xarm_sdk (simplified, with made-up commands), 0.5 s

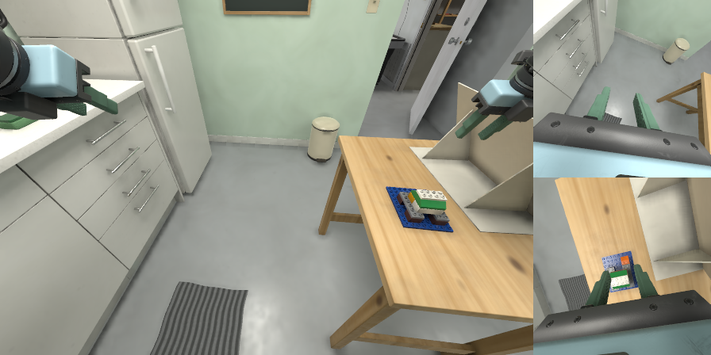R 696 -447 239, 30 -1 -95, -4 -100 0, 42. L 526 326 343, 73 11 -67, 16 -99 1, 42. Base. Camera 227 8 478, 74 7 -67, 9 -100 0
right.set_servo_cartesian([696.3, -446.7, 238.8, -179.7, -17.3, -2.6])
right.set_gripper_position(321)
left.set_servo_cartesian([526.4, 326.5, 342.6, 178.8, -47.8, 9.9])
left.set_gripper_position(323)
base.move(0.0, 0.0, 0.0)

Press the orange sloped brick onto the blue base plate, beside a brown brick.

right.set_servo_cartesian([624.7, -494.9, 259.0, -179.8, -17.2, -2.6])
left.set_servo_cartesian([526.3, 326.3, 342.2, 178.8, -47.8, 9.9])
base.move(0.0, -0.3, 0.0)
